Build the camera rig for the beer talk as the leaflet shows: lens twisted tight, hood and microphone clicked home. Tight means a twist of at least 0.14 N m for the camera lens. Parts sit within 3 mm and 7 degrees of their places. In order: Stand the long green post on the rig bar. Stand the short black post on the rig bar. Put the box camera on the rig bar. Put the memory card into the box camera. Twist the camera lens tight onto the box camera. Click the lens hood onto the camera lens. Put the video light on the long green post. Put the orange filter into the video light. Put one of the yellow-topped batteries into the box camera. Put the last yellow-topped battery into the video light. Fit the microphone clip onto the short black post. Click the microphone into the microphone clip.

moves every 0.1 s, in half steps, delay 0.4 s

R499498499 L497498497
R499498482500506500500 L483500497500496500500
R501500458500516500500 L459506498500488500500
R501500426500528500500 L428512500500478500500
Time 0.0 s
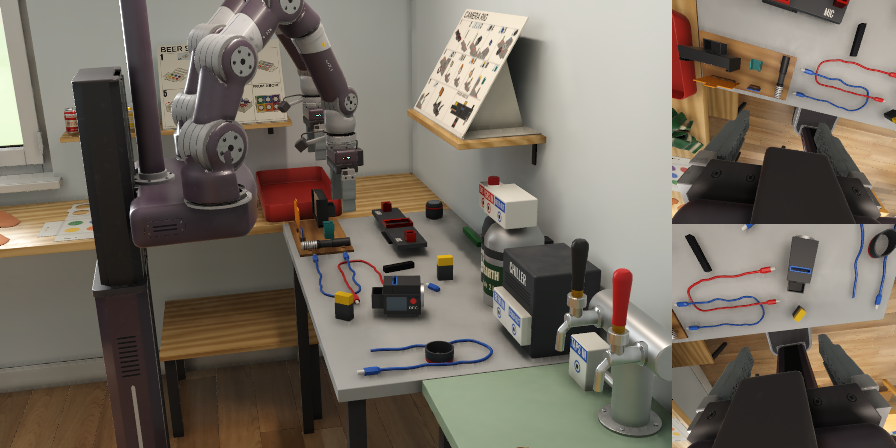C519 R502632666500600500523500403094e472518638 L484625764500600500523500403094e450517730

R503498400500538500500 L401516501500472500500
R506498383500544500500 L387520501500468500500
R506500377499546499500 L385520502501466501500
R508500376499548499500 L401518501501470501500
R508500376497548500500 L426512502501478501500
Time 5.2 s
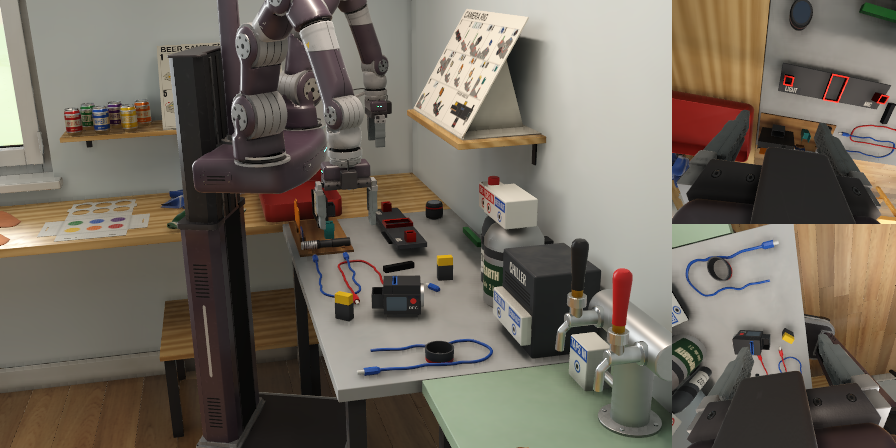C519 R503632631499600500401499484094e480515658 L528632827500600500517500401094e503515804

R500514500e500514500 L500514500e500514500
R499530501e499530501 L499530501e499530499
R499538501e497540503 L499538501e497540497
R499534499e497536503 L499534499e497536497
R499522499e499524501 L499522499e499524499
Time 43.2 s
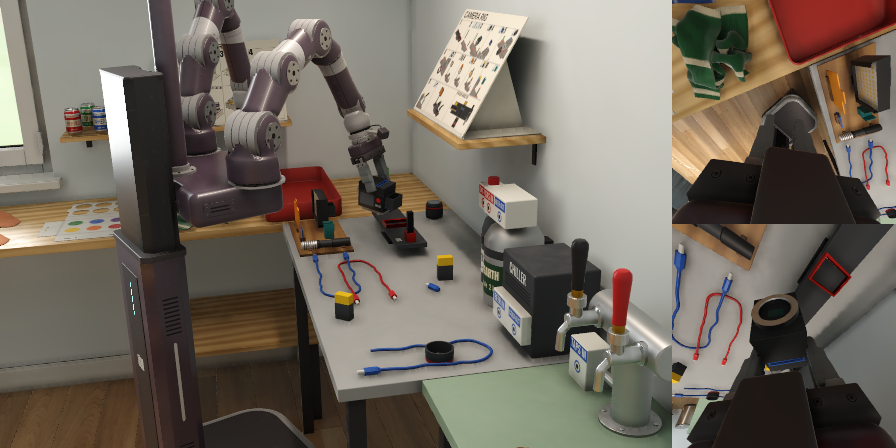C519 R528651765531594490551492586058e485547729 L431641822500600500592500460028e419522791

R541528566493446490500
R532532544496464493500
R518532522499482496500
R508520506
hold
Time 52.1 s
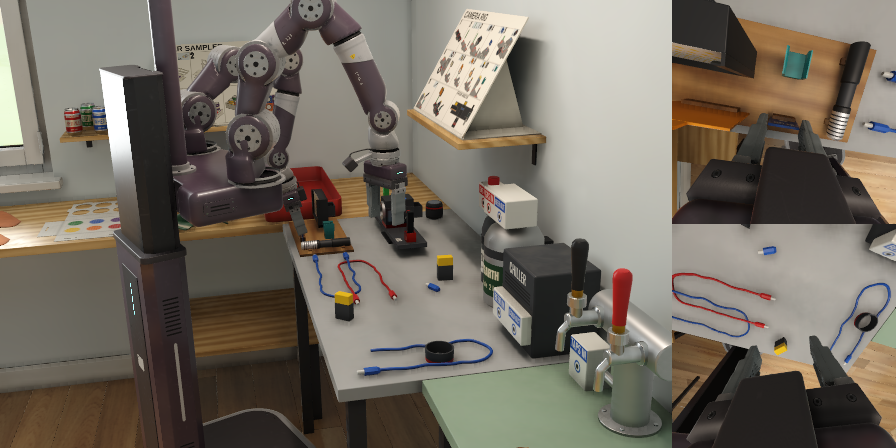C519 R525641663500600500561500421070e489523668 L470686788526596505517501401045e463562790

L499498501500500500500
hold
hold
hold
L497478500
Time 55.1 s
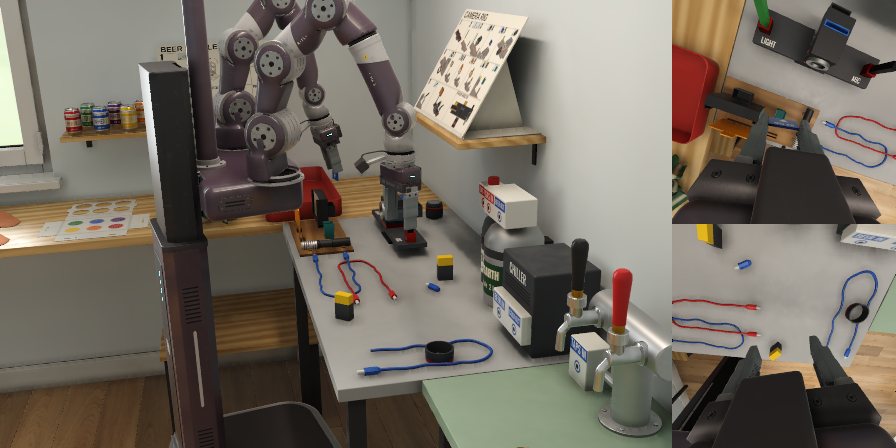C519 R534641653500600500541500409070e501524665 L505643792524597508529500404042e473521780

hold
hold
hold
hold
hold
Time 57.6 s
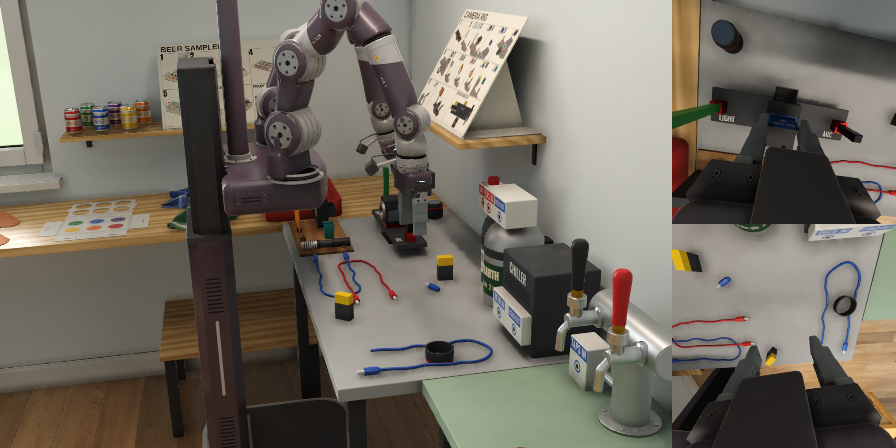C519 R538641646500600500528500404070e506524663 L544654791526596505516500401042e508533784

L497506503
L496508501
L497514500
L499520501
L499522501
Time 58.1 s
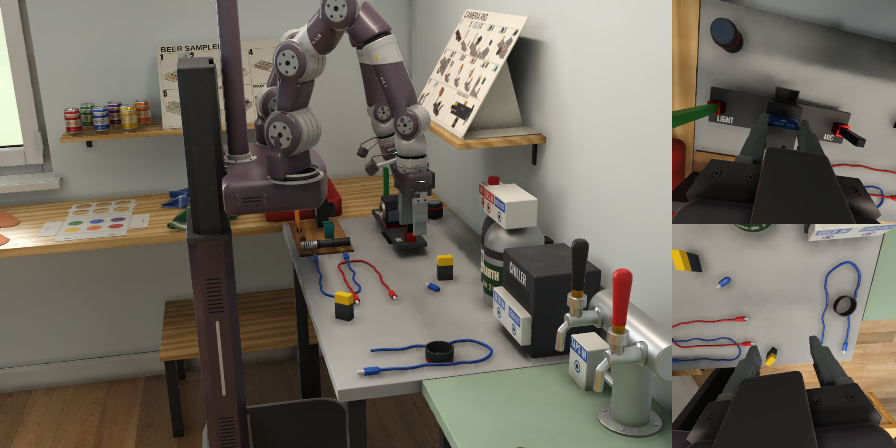C519 R538641646500600500528500404070e506524663 L545657791526596506517501402042e510535784

L497520500500500500500
L497510500
L497502500
hold
hold
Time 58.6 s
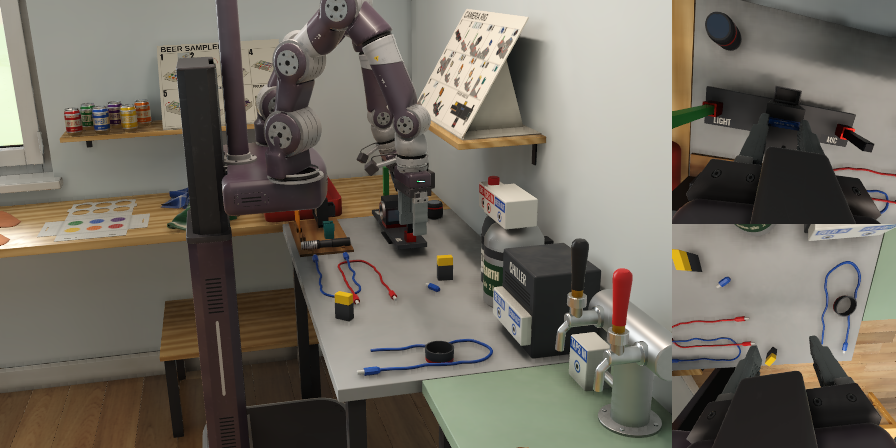C519 R538641646500600500528500404070e506524663 L545662791526596506517501402042e513540784

hold
L499502501500500500513
hold
hold
hold
L497486500
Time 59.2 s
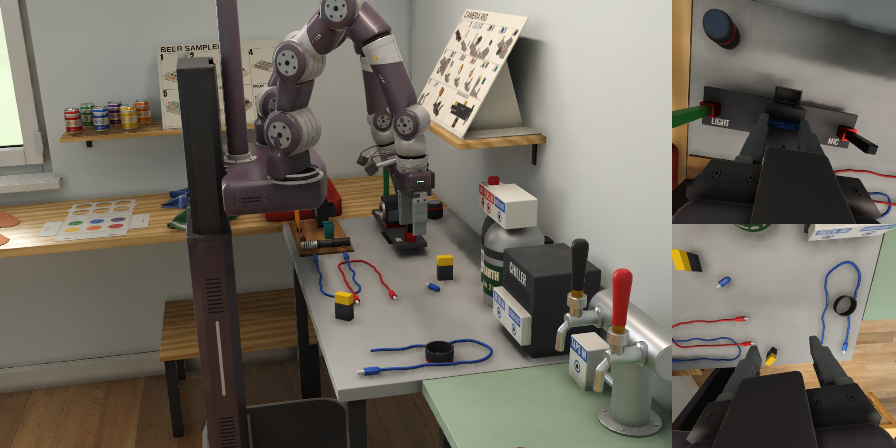C519 R538641646500600500528500404070e506524663 L545663791526596506517501402042e514540785

L496462504500498500500
L500456514497484500500
L508472528490460498500
L518490538487444496521
Re501500499 L522500546486436494500e495512521
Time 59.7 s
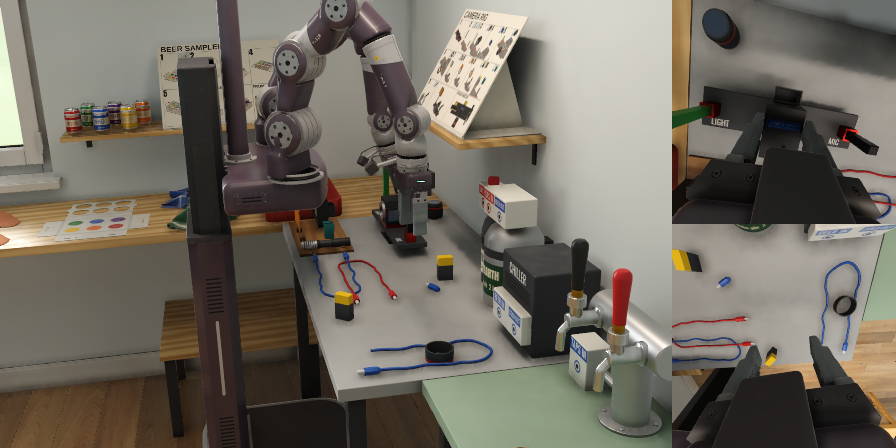C519 R538641646500600500528500404070e506524663 L544660791526596506518501402055e511537784

Re503500497 L522504546486436494500e495516521
L519504546486436494500
L519504546486436494500
L519508546486436494500
L520512544487438493500
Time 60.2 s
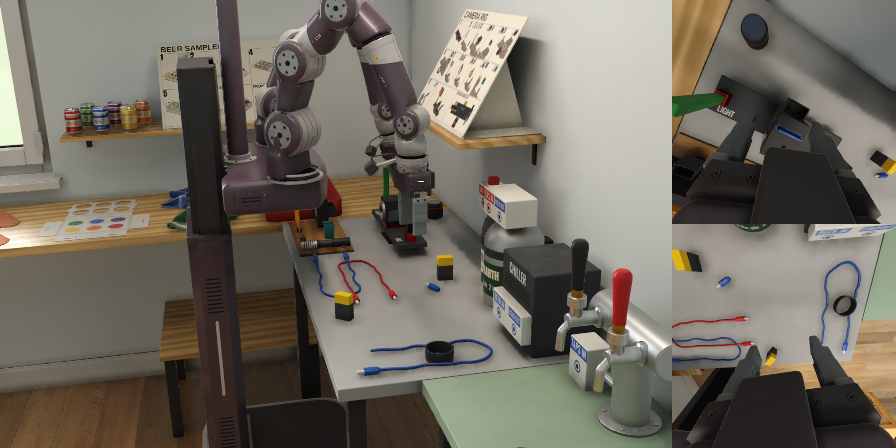C519 R538641646500600500528500404070e506523663 L549657800526596508558491419076e509537789

L520514544487438493500
L519516543486438491500
L519518543486438491500
L518516536482442490500
L515514527476450490500
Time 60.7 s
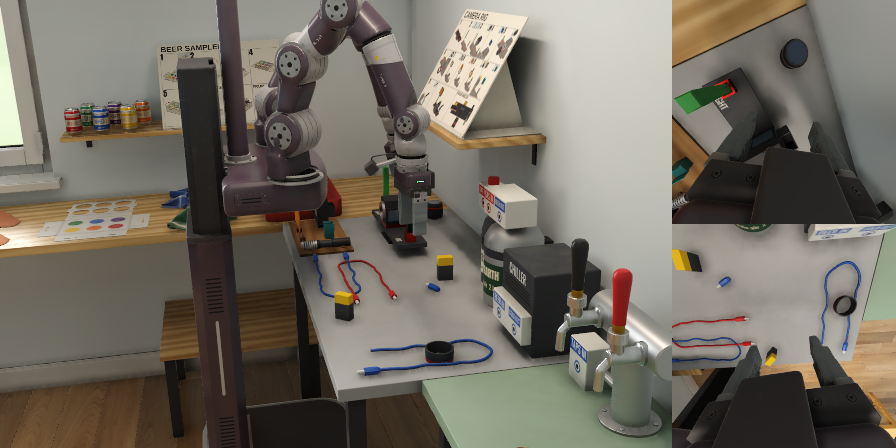C519 R538641646500600500528500404070e506523663 L554659812526596510592478467076e513541796

L512512521475458488500
L515514521471456487500
L518516524466452485500
L518520527463450485500
L518520527461448485500
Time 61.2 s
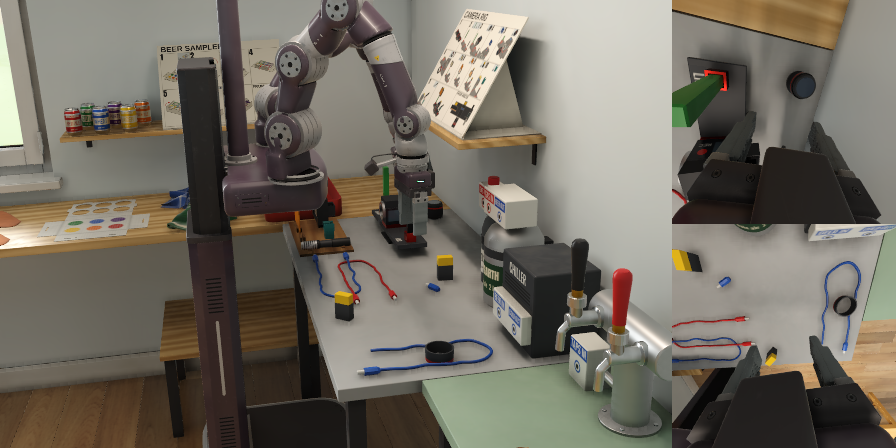C519 R538641646500600500528500404070e506523663 L559664821529595507593470522076e512549802

L518520527459450487500
L518518527459452489500
L518520524459452489500
L519524520459456489500
L517532512472470491500
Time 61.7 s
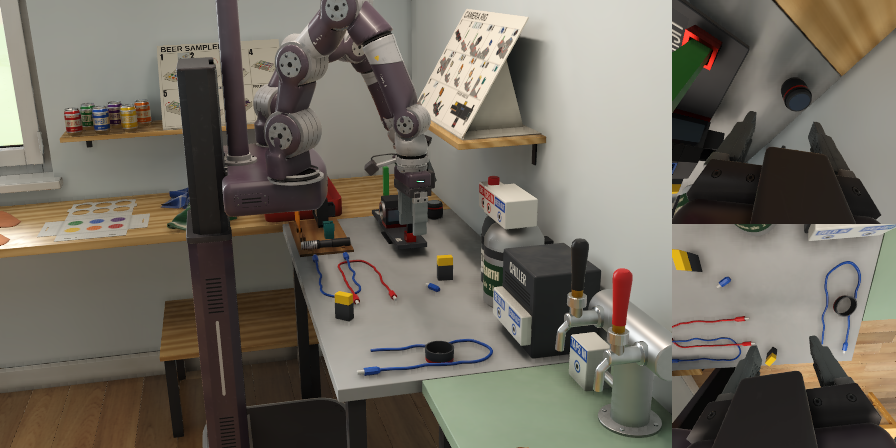C519 R538641646500600500528500404070e506523663 L565670829543590490564478573076e510560812

L513536504487486496500
L507526502496496499500
hold
hold
hold
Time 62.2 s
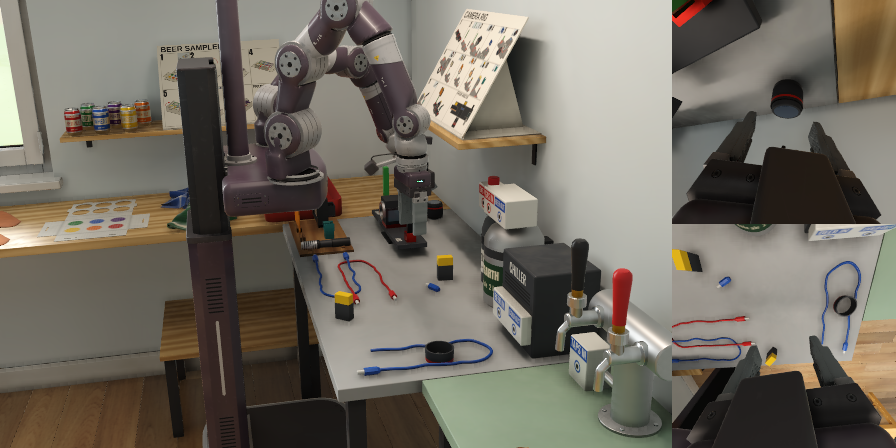C519 R538641646500600500528500404070e506523663 L570677834554582480537499593076e510573820

hold
hold
hold
L504518496
L510538493
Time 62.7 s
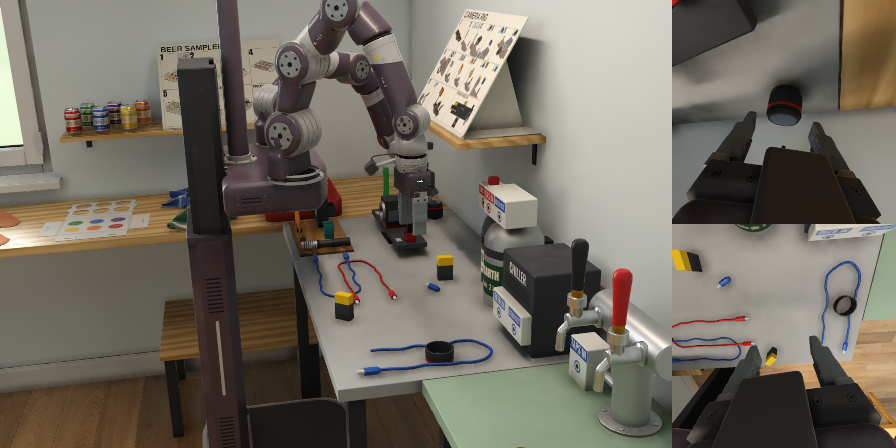C519 R538641646500600500528500404070e506523663 L571679834554582480536499593076e511574820

L513546493501500501500
L510542493501500501487
L506526494
L501510499
hold
hold
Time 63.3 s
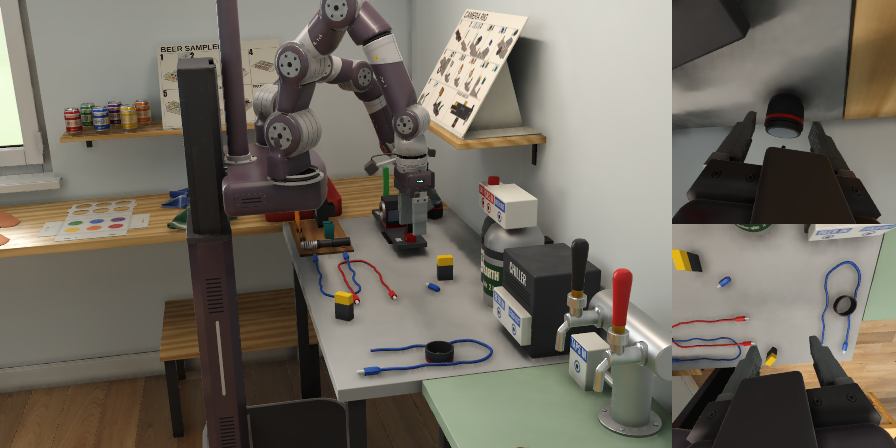C519 R538641646500600500528500404070e506523663 L573687833553582480536500593073e514583820

L499498499500500500460
L499498499500500500460
L499498499500500500490
L499498499500500500490
L499498499500500500490
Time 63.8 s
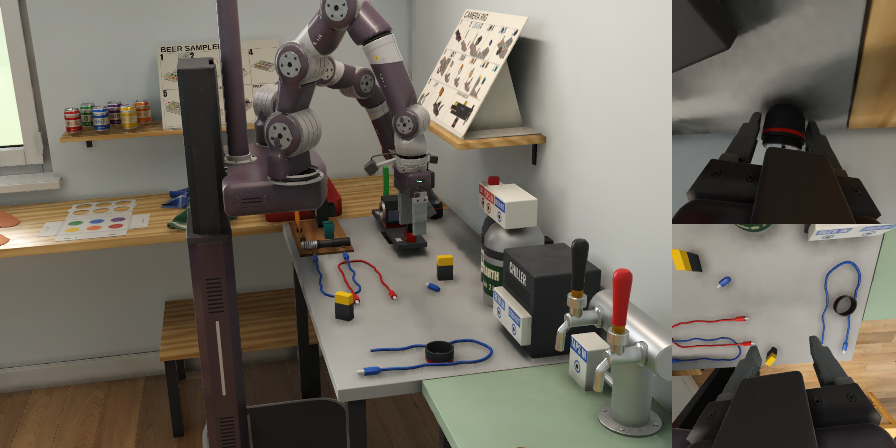C519 R538641646500600500528500404070e506523663 L574690832553582480536499593053e514584820

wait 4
L499474501
L496448501501502499500
L487422510508516506500
L474408517517532512500
L456400520522546517500
L439402517525554520500
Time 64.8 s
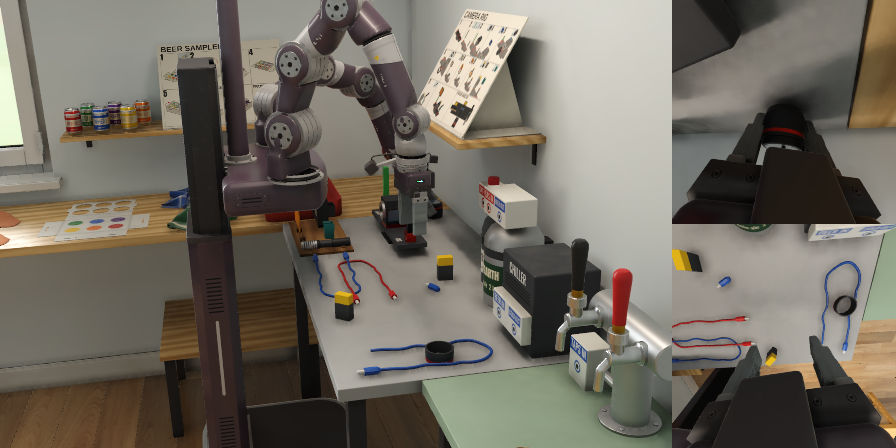C519 R538641646500600500528500404070e506523663 L574687832553582480536499593053e513580819

L421408513528556523500
L407414507529556522500
L392420501527558522500
L384428495524556522500
L377440488522552520500
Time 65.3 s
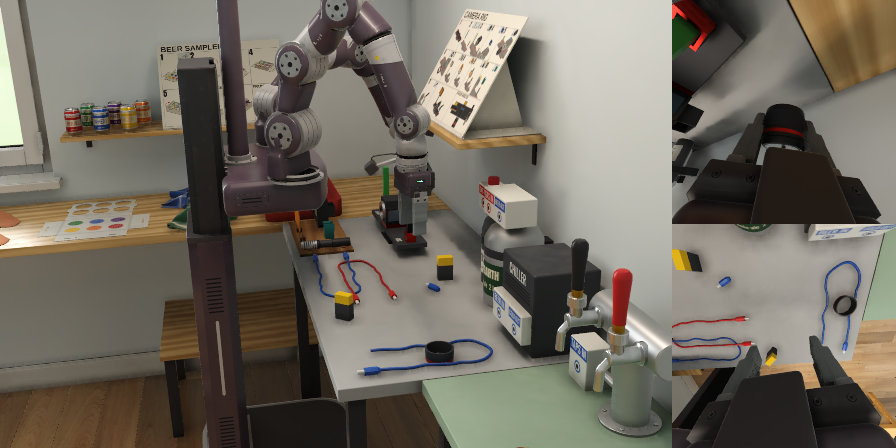C519 R538641646500600500528500404070e506523663 L560661837532593481571490570053e508555817

L373452481520548517500
L373466472517544517500
L379480470512538516500
L403494471508526511500
L433502476506516509500
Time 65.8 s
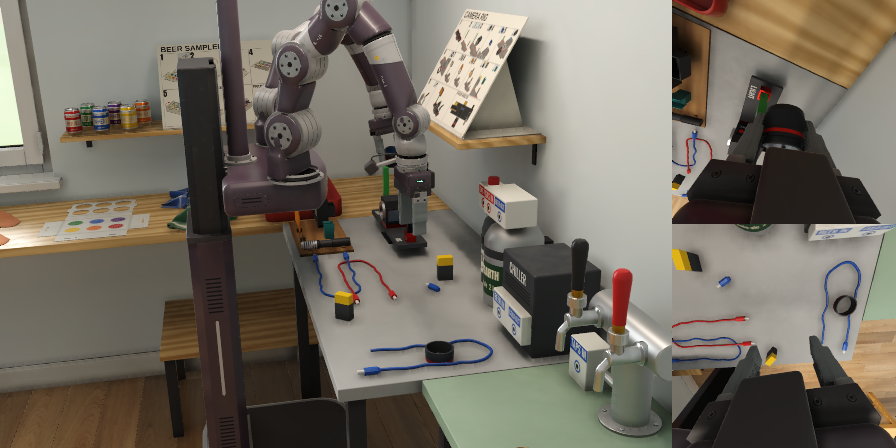C519 R538641646500600500528500404070e506523663 L533645835511599492595492530053e493533807

L465502487503508506500
L487500496
hold
hold
B499500501
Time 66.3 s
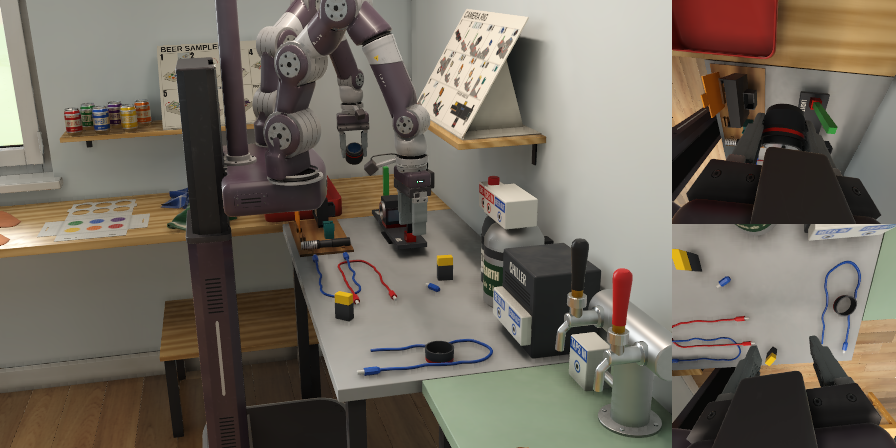C519 R538641646500600500528500404070e506523663 L508642828500600500600500505053e483527800

B493500506
B481499517
B467497529
B455496539
B445495547
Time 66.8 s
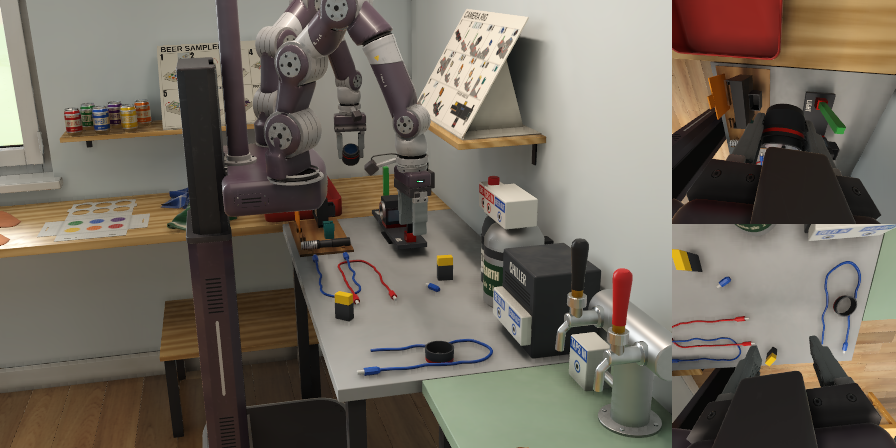C519 R538641646500600500528500404070e506523663 L507642828499600500600501505053e481527800

L496496499 B439494553
B438493555
B440493553
B444494549
B452496543
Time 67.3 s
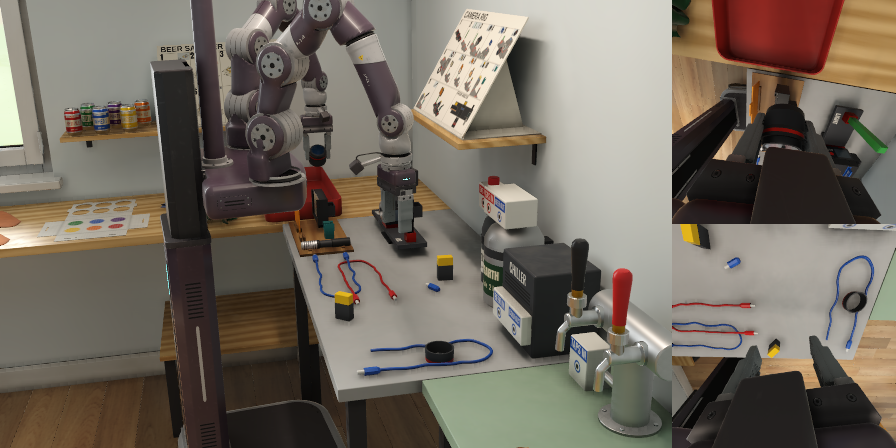C519 R526641652500600500541500409070e490523665 L471642829500600500598500518053e446526797

B463497534
B475498522
B489499510
hold
hold
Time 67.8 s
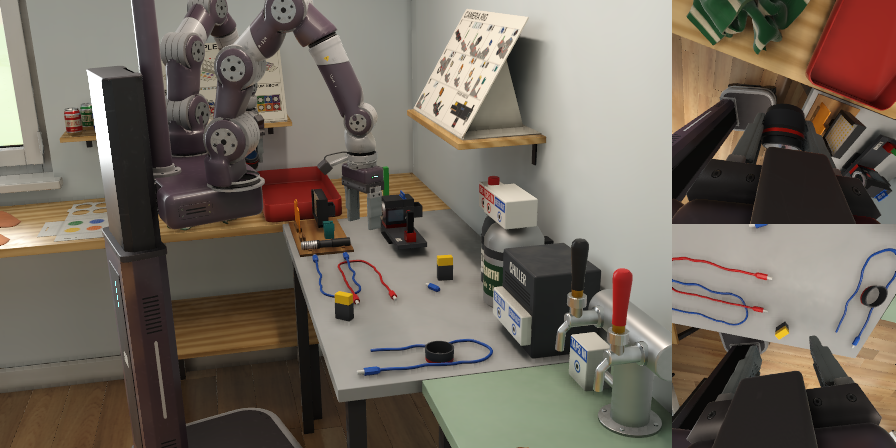C519 R508641658500600500558500418070e474523664 L421642820500600500593500536053e407527787

hold
hold
hold
L521492490499506501500
L555488485499516504500
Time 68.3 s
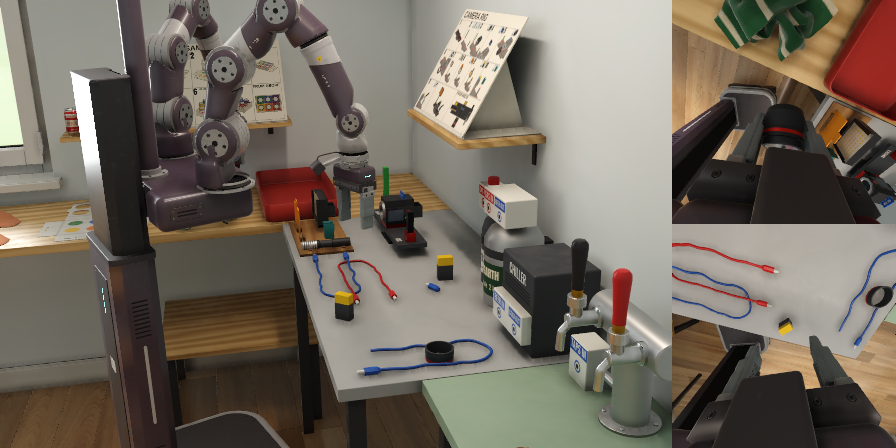C519 R508641659500600500559500419070e472523664 L418642820499600499592501538053e404527785

L587490480499528504500
L608494476499538504500
L621502475501546504500
L625510477504550501500
L625520479507552496500
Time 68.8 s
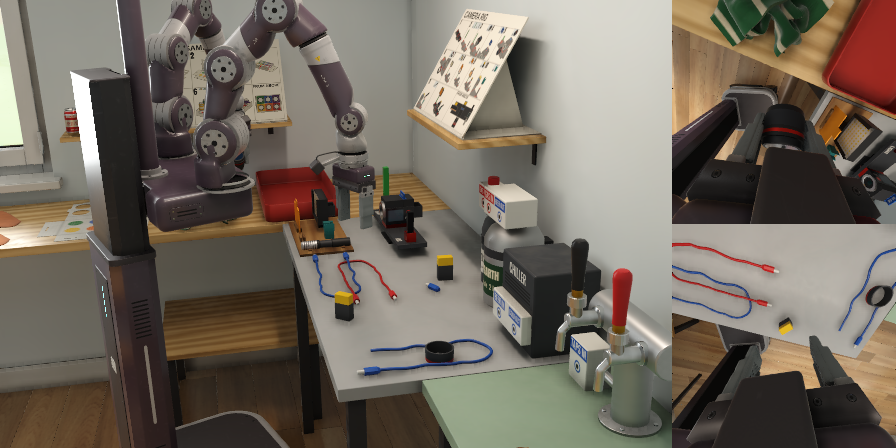C519 R508641658500600500559500419070e472523664 L425641818497600499595503531053e409527784

L625528479511554492500
L625536479514556486500
L623540481514556480500
L622544479516554473500
L618548475517552469500
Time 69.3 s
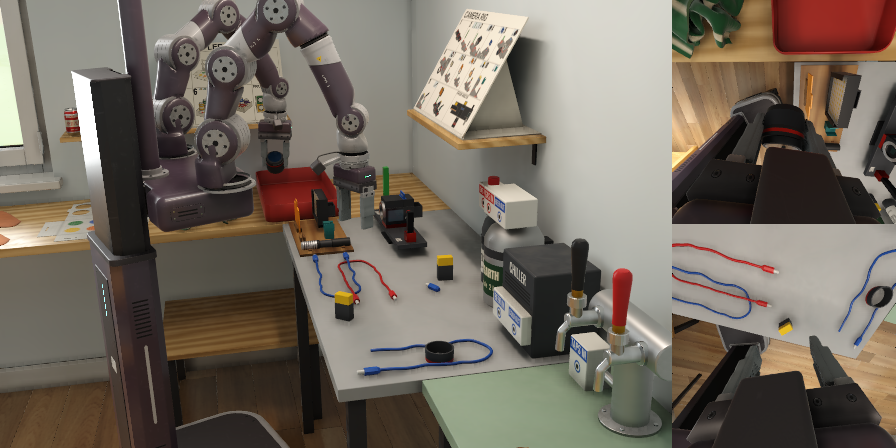C519 R508641658500600500559500419070e472523664 L461645812496600507598505482053e428534781

L600544471515548466500
L584536472512540466500
L575534472512538463500
L576538460511540459500
L573540449506542452500
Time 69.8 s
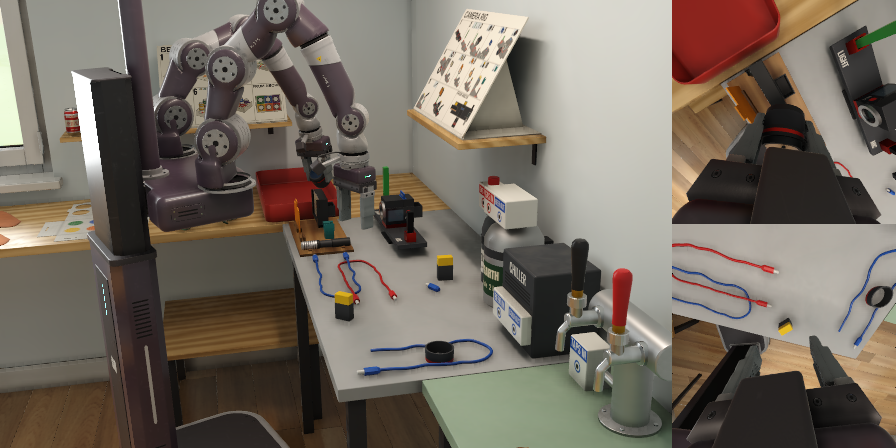C519 R508641658500600500559500419070e472523664 L492657806524596517578491439053e442546778

L563538444505542448500
L546534444502538448500
L526530447499534448500
L515526455497528453500
L515516475496518470500
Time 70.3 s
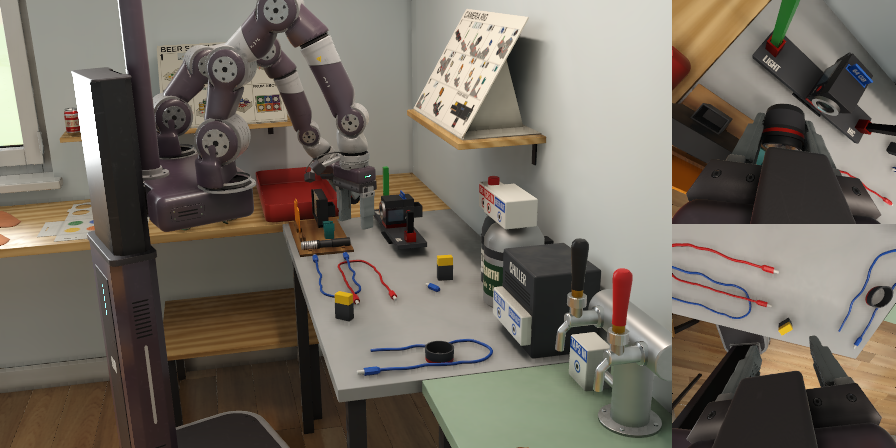C519 R508641658500600500559500419070e472523664 L513668795563577509544474414053e452560779

L516508490497508486500
hold
L500498500
hold
hold
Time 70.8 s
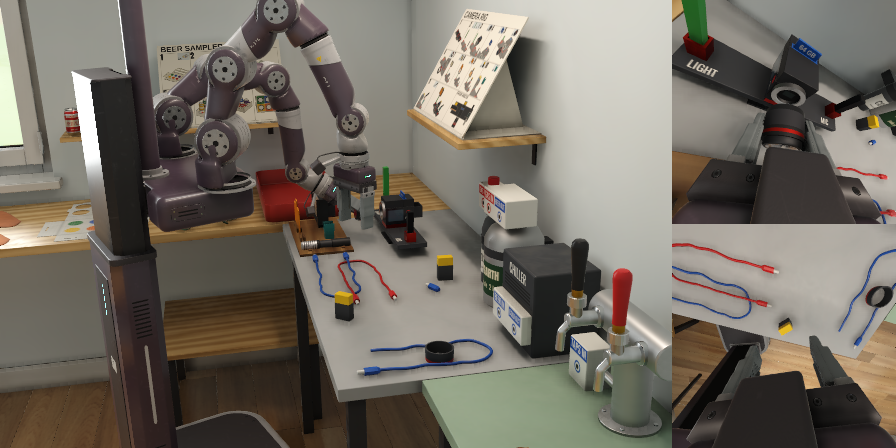C519 R508641658500600500559500419070e472523664 L519674786584554494516464408053e455577783

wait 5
L499496501
hold
hold
L508498503500500497500
L517498506
L515498505
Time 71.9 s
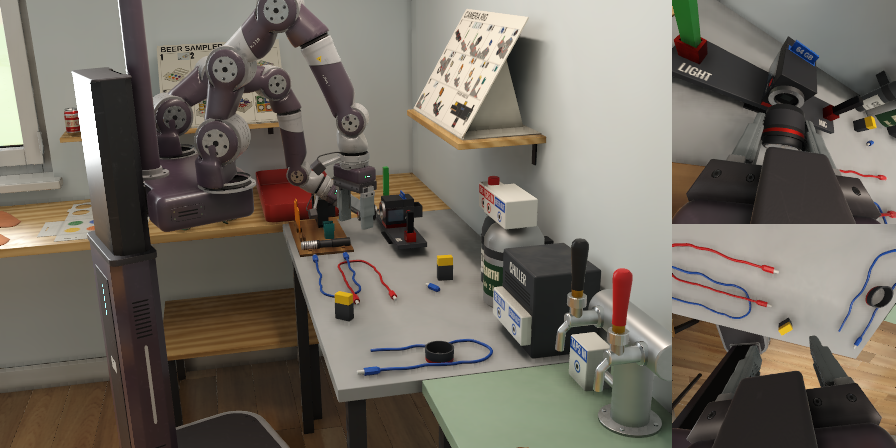C519 R508641658500600500559500419070e472523664 L520674786584553493516463408053e455577783

L508496503
L507496502
L507496502
L507498502
L507498502
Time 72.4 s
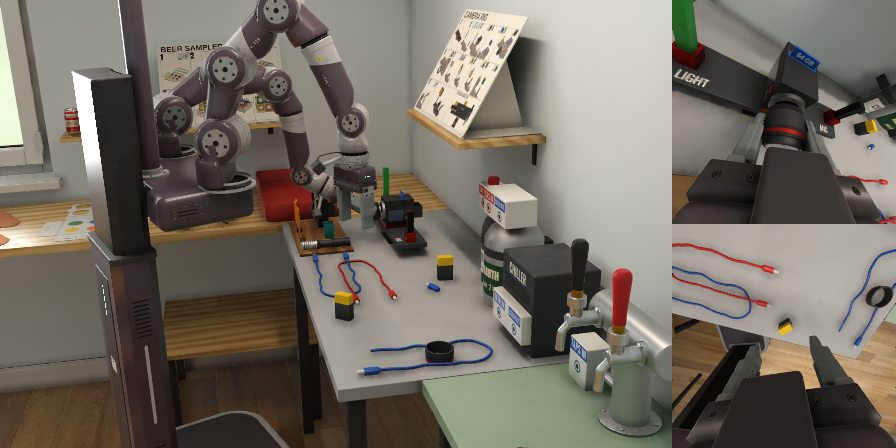C519 R508641658500600500559500419070e472523664 L523674787585552493515463408053e455578783

hold
hold
hold
hold
hold
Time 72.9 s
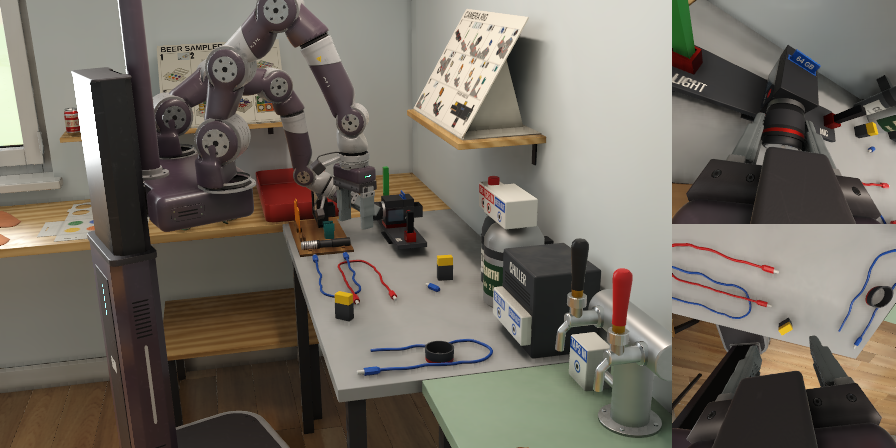C519 R508641658500600500559500419070e472523664 L525674788585552493515463408053e456579782

hold
L501496501528500503500
L501496504555498508500
L501496504565498510500
L501496504565500510500
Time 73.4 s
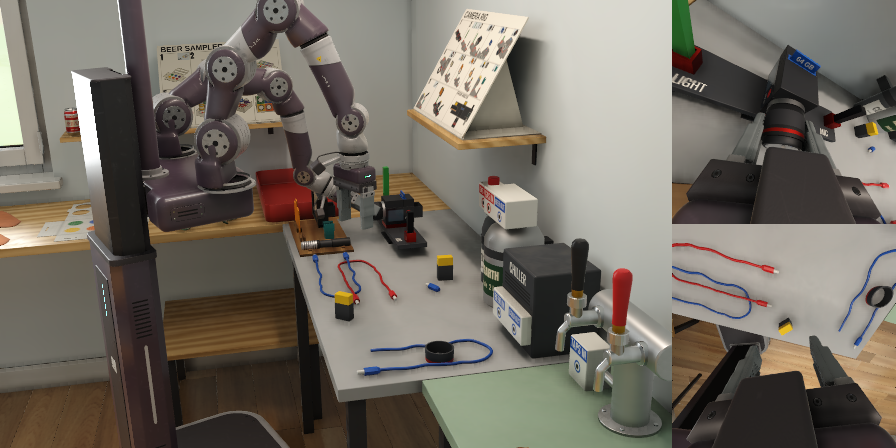C519 R508641658500600500559500419070e472523664 L525674788585553494515465407053e456579782

L501496504565500510500
L501496504566500508500
L501496504568500510500
L501496504568500510500
L501496504566500508500
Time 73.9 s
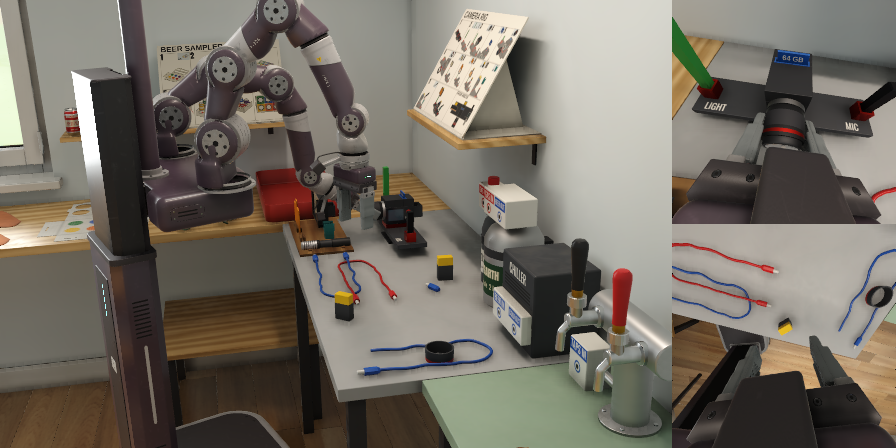C519 R508641658500600500559500419070e472523664 L524674788579555528517525405053e459576769

L501494504565500510500
L501494504565498510500
L501494504564498508500
L501494504551498507500
L500496503534498503500
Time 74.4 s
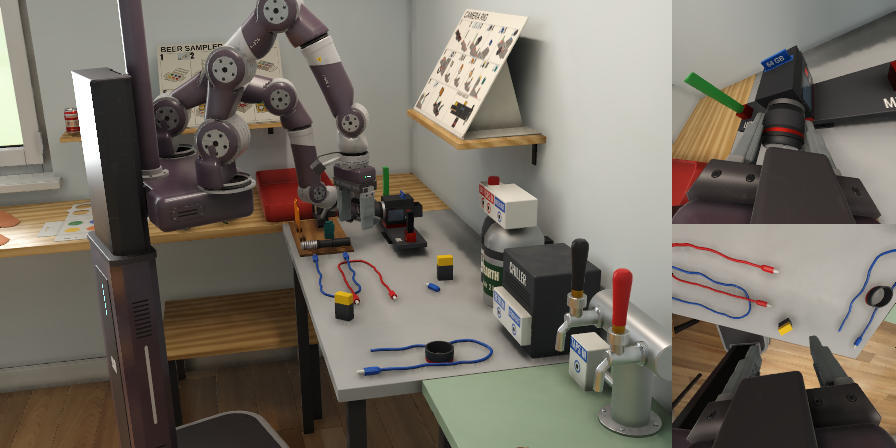C519 R508641658500600500559500419070e472523664 L524674789574539554512572432053e462585756

L500496503524498502500
L500496503520498500500
L500498506
hold
hold
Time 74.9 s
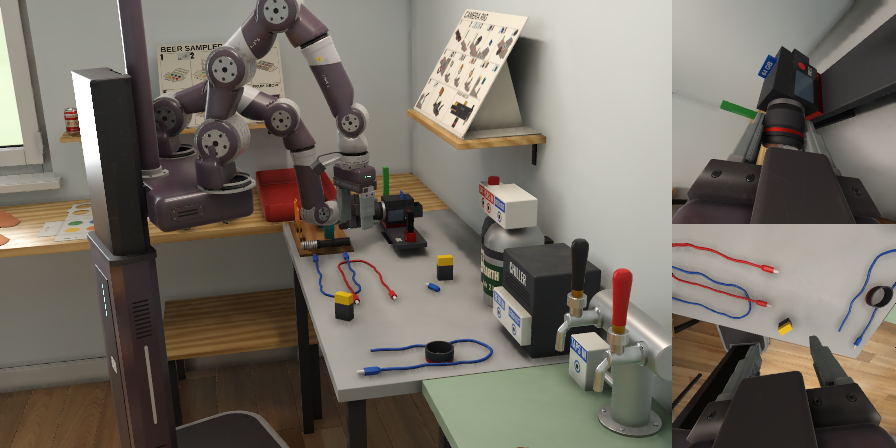C519 R508641658500600500559500419070e472523664 L524674789572520567506594466053e463596750

hold
hold
R511502495504512499511 L500500508503498500513
R521506488507522496500
R517504492506518497500
R504500496 L497498500e493508498
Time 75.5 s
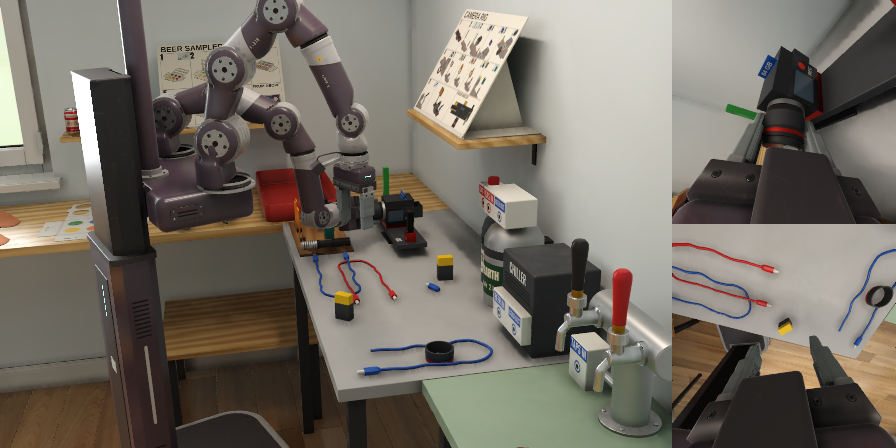C519 R508641658500600500559500419070e472523664 L524673789572517567506595469053e463598750

Le484510498
R497498500499502499500e503498500 Le477510500
R517508489503520494500e510512487 L482494487
R542520471510542490500 L467490471
R554530456514554486500 L451486461
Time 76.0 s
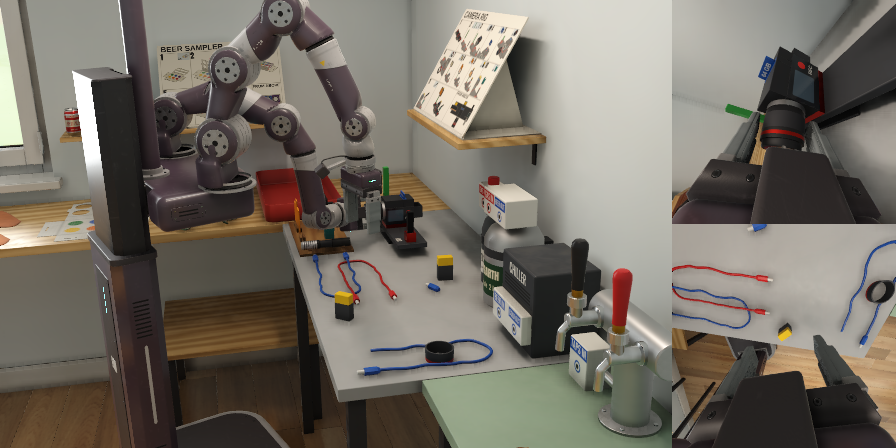C519 R511642656501600504550503413081e475524662 L525674790572516568506595470066e462599750

R559534449513558482500 L443484461496498501500
R557536447507560479500 L422476489477494508500
R556536446502562479500 L402466525457490513500
R552536444499562479500 L386462549446486519500
R548536440496560479500 L379462556444482520500
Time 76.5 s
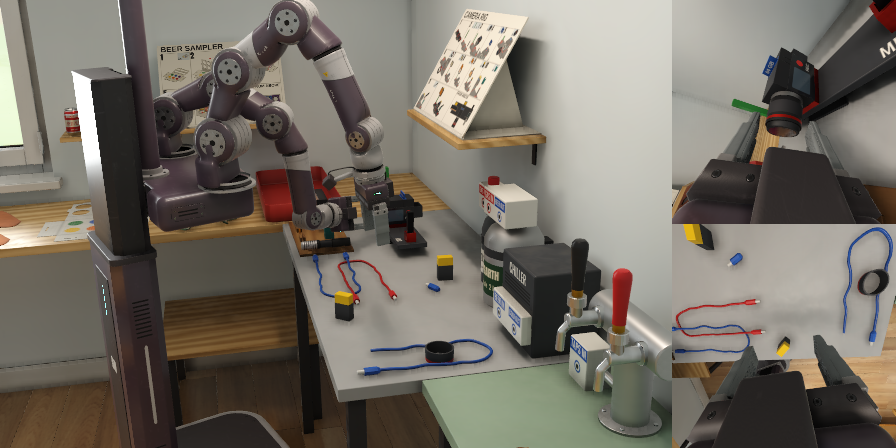C519 R522649648513599509516507402081e481531654 L516671782571518568505595469066e458594744

R545536434493560479500 L376462556446480522500
R541538430489560480500 L375462554447478520500
R535540430486560483500 L373462553449474522500
R531540431483562486500 L373464550452472522500
R525540431480562488500 L372462549453472523500
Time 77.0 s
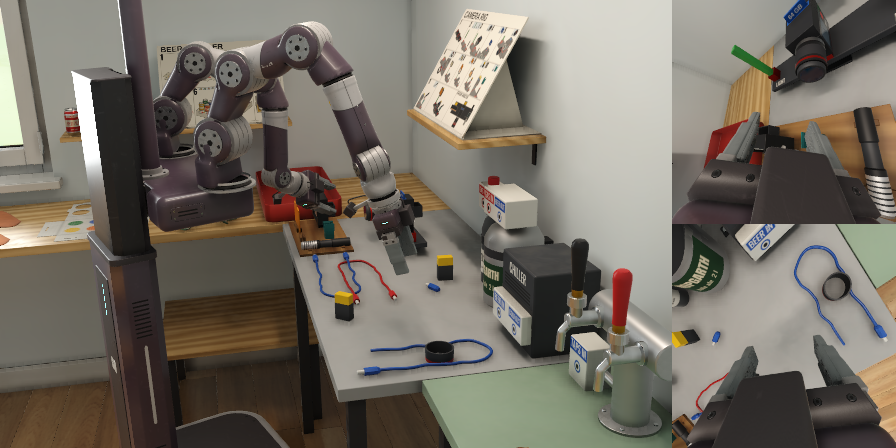C519 R536660632532594495462508408081e485544648 L487662792558557558498572431066e447561757

R521540430479560490500 L372462549454470525500
R515540432477556494500 L370462550454468525500
R510542438477552497500 L370462547457466525500
R506544455484536498500 L370462547459464526500
R503542475493516498500 L373464547460464528500
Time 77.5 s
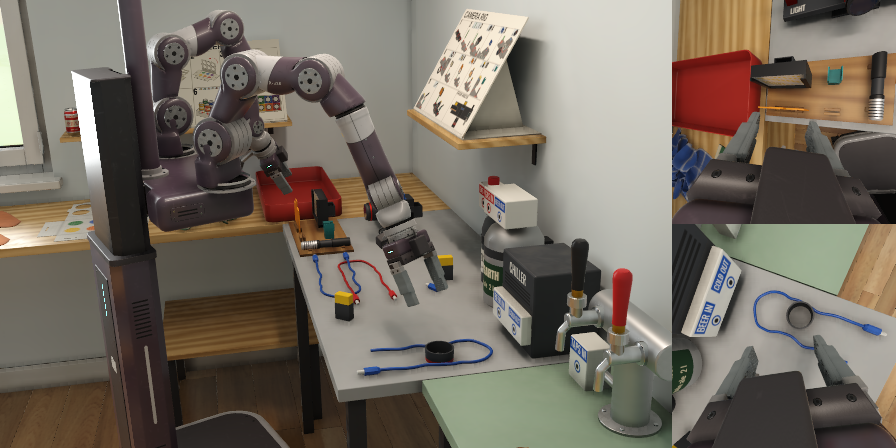C519 R543672613531587462419504441081e493560647 L454652805532588536507535407066e421535774

R502528490496504499500 L386474543466468525500
L417482533477476519500
L453490518487486513500
L477494505
hold
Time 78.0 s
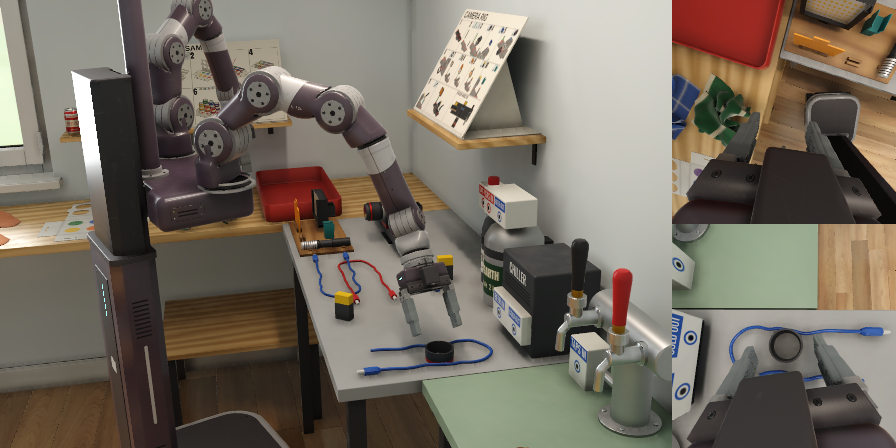C519 R545683602520582446406499465081e501575646 L421643818504600504534502406066e404526782

L497498500
hold
hold
hold
hold
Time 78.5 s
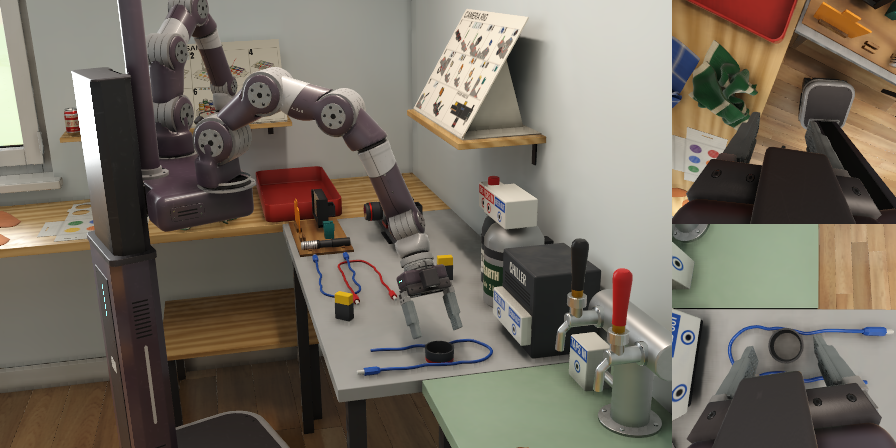C519 R545683602520581446407499464081e501575646 L417642819500600500538500407066e403526784

R499518493
R500538486
R502546484
R504540487500498500487
R503526492
R499510496500500500500
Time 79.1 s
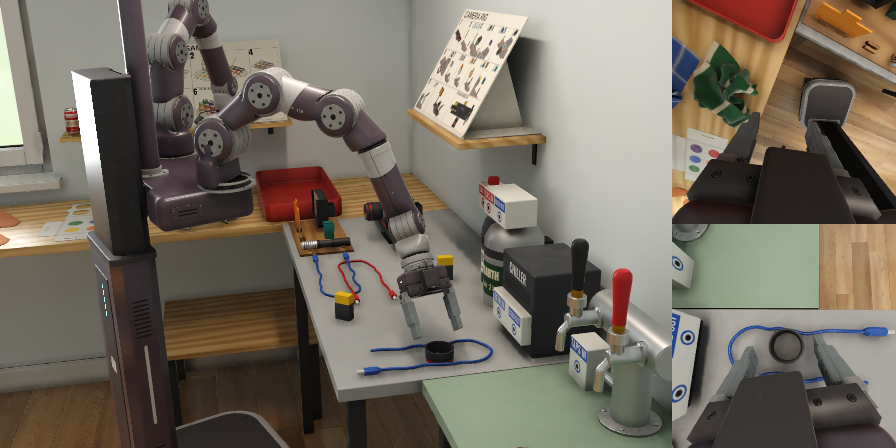C519 R545686601520581446407499464081e502579645 L417642819500600500538500407066e403526784

R497502500
hold
hold
R497498500500500500460
R497498500500500500460
